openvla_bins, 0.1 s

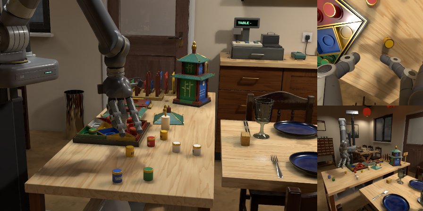R -142 67 1369, 2 96 28, 44 24 -87, 45, tips 0 -35 176, 30 123 159, 0 33 178, -30 124 158. Base. Camera 515, 2 -97 -25

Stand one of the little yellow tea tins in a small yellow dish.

139 134 119 127 135 131 76 128 128 128 128 129 127 128 128 128 128 128 128 128 128 128
